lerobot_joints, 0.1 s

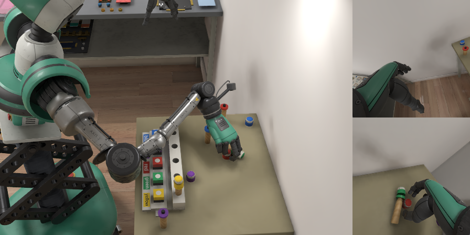R joints 57 64 -31 102 33 -108 94, 549 -471 32, 8 -1 -100, 17 -98 3, 47, tips 15 16 125, 24 78 125, 7 77 126, -10 40 66, -22 39 60. L joints 135 21 -79 95 83 -98 73, 513 -16 287, 0 0 -100, -100 0 0, 96, tips 15 12 123, 21 -106 124, 4 -106 125, -13 -107 122, -28 -104 102. Torso joints 130. Base. Camera 27 -1178 960, 32 67 -67, 91 -42 1
{"right_j1.pos": 56.8, "right_j2.pos": 64.1, "right_j3.pos": -30.8, "right_j4.pos": 102.2, "right_j5.pos": 32.5, "right_j6.pos": -108.4, "right_j7.pos": 94.2, "right_grip.pos": 49, "right_thumb_x.pos": 15.4, "right_thumb_y.pos": 15.6, "right_thumb_z.pos": 124.8, "right_index_x.pos": 24.0, "right_index_y.pos": 78.1, "right_index_z.pos": 125.4, "right_middle_x.pos": 6.6, "right_middle_y.pos": 76.9, "right_middle_z.pos": 125.8, "right_ring_x.pos": -9.8, "right_ring_y.pos": 39.9, "right_ring_z.pos": 66.0, "right_little_x.pos": -21.5, "right_little_y.pos": 38.9, "right_little_z.pos": 59.7, "left_j1.pos": 134.8, "left_j2.pos": 21.4, "left_j3.pos": -79.1, "left_j4.pos": 95.5, "left_j5.pos": 82.8, "left_j6.pos": -98.4, "left_j7.pos": 72.8, "left_grip.pos": 100, "left_thumb_x.pos": 15.1, "left_thumb_y.pos": 12.0, "left_thumb_z.pos": 123.1, "left_index_x.pos": 21.1, "left_index_y.pos": -105.7, "left_index_z.pos": 124.2, "left_middle_x.pos": 4.0, "left_middle_y.pos": -106.2, "left_middle_z.pos": 125.3, "left_ring_x.pos": -12.5, "left_ring_y.pos": -106.9, "left_ring_z.pos": 121.6, "left_little_x.pos": -28.1, "left_little_y.pos": -104.4, "left_little_z.pos": 102.2, "t1.pos": 130.5, "forward.pos": 0.0, "left.pos": 0.0, "turn_left.pos": 0.0}

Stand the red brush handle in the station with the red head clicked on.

{"right_j1.pos": 55.0, "right_j2.pos": 64.3, "right_j3.pos": -30.9, "right_j4.pos": 102.3, "right_j5.pos": 32.2, "right_j6.pos": -106.9, "right_j7.pos": 95.3, "right_grip.pos": 41, "right_thumb_x.pos": 15.4, "right_thumb_y.pos": 19.6, "right_thumb_z.pos": 124.8, "right_index_x.pos": 24.0, "right_index_y.pos": 73.1, "right_index_z.pos": 125.5, "right_middle_x.pos": 6.6, "right_middle_y.pos": 70.9, "right_middle_z.pos": 125.8, "right_ring_x.pos": -9.9, "right_ring_y.pos": 40.7, "right_ring_z.pos": 65.7, "right_little_x.pos": -21.3, "right_little_y.pos": 38.8, "right_little_z.pos": 59.7, "left_j1.pos": 134.8, "left_j2.pos": 21.4, "left_j3.pos": -79.1, "left_j4.pos": 95.5, "left_j5.pos": 82.8, "left_j6.pos": -98.4, "left_j7.pos": 72.8, "left_grip.pos": 100, "left_thumb_x.pos": 15.1, "left_thumb_y.pos": 12.0, "left_thumb_z.pos": 123.1, "left_index_x.pos": 21.1, "left_index_y.pos": -105.7, "left_index_z.pos": 124.2, "left_middle_x.pos": 4.0, "left_middle_y.pos": -106.2, "left_middle_z.pos": 125.3, "left_ring_x.pos": -12.5, "left_ring_y.pos": -106.9, "left_ring_z.pos": 121.6, "left_little_x.pos": -28.1, "left_little_y.pos": -104.4, "left_little_z.pos": 102.2, "t1.pos": 130.4, "forward.pos": 0.1, "left.pos": 0.0, "turn_left.pos": 0.0}
